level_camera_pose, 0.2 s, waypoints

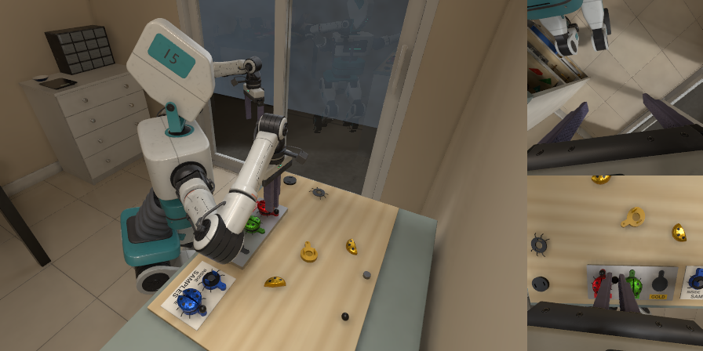R 21 576 654, 0 100 0, -61 0 -79, 16. L -47 583 1255, 0 100 0, -42 0 91, 128. Base. Camera 672, 0 58 81, 100 1 0
R505644414500600500439500421016 L488646564500600500458500591128 B500500500

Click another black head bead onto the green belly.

R499647404500600500447500415000
